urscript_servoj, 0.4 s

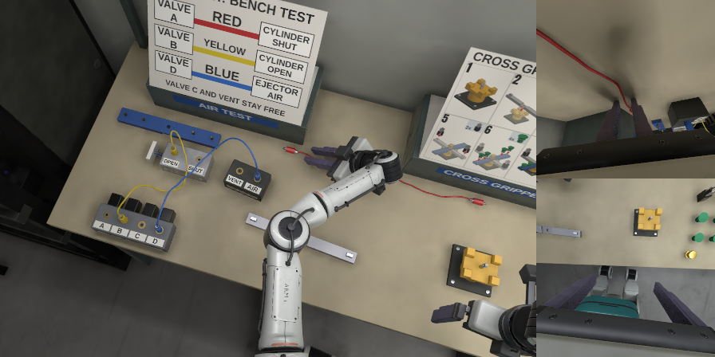R joints 128 23 -85 107 -50 97 -91, 301 -46 1118, 0 0 -100, 0 -100 0, 128. L joints 83 24 -96 59 48 -98 -65, 627 378 867, 14 70 -70, -98 20 0, 25. Torso joints 317. Base. Camera 130 309 2024, 31 13 -94, 39 -92 1
servoj([2.2413, 0.3930, -1.4815, 1.8656, -0.8718, 1.6967, -1.5939]) # right
rq_move(0) # right
servoj([1.4526, 0.4256, -1.6808, 1.0327, 0.8366, -1.7183, -1.1420]) # left
rq_move(206) # left
set_torso([0.317])
set_base([0.000, 0.000, 0.0000])

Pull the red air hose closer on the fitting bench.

servoj([2.2405, 0.3905, -1.4824, 1.8610, -0.8723, 1.6980, -1.5959]) # right
servoj([1.4494, 0.4263, -1.6770, 1.0248, 0.8437, -1.7101, -1.1488]) # left
rq_move(251) # left
set_base([0.000, 0.000, -0.0001])
